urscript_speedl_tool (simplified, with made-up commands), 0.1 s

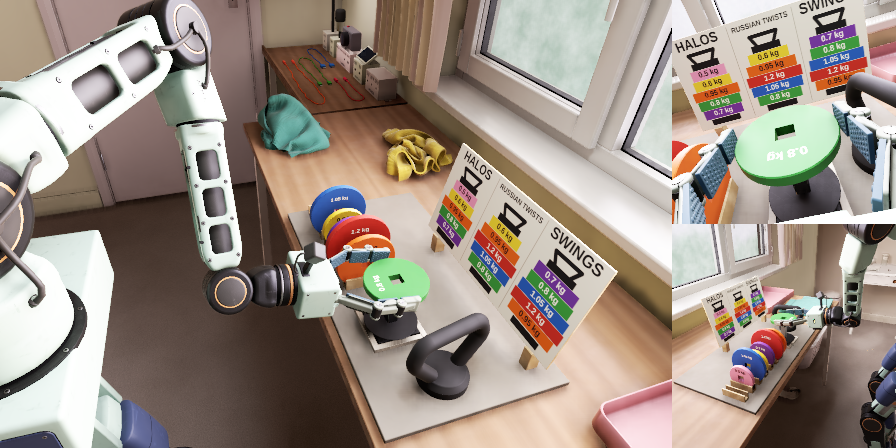R 111 541 583, 93 19 31, 31 0 -95, 111. Base. Camera 1421, 1 59 80, 100 -2 0

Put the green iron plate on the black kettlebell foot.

speedl(in_tool([-0.064, -0.003, 0.011, 0.00, 0.00, 0.00]), a=5)
rq_move(76)
set_base([0.000, 0.000, 0.00])
